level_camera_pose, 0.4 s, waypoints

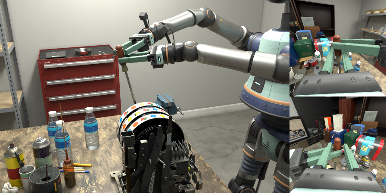R -83 212 998, -56 16 -81, -80 13 58, 40. L -79 235 988, -98 12 13, 12 -12 99, 22. Camera 1540, -1 35 94, 100 2 0
R479553499444516419420513558040 L480559497402512513512488599022

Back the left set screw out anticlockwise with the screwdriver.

R478554498443516419420513559040 L480560497402512513512489599000
